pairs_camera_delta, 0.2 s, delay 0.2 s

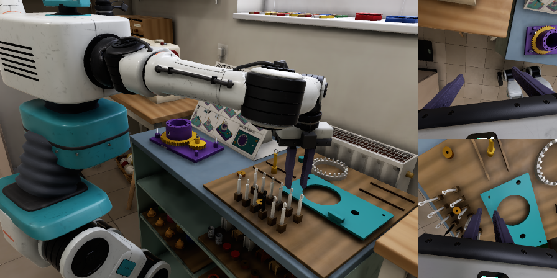R 232 116 833, -2 91 42, 100 -1 6, 30. L -392 -312 1236, -1 91 41, 79 26 -55, 128. Base. Camera 1236, 1 -91 -41

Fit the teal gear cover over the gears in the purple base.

R: position x=+73 y=+42 z=-73 rotation rx=+0.1 ry=-28.4 rz=-12.9 | L: position x=+0 y=+0 z=+0 | base forward=+0 left=+0 turn_left=+0.0
